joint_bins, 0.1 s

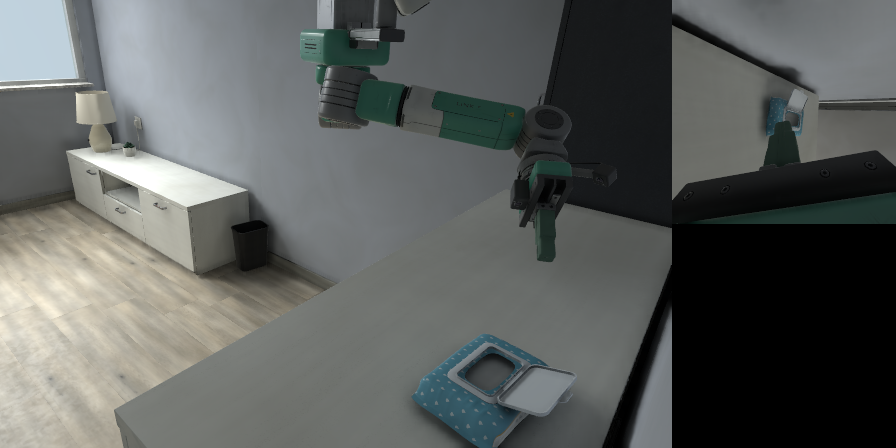R joints 30 102 -99 81 48 -83 4, 718 -24 992, 65 -51 -57, 45 -36 82, 0. Torso joints 13. Base. Camera 1096 -534 1260, -83 40 -39, 42 91 3

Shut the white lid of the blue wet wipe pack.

128 128 128 128 128 128 128 1 128 136 132 125
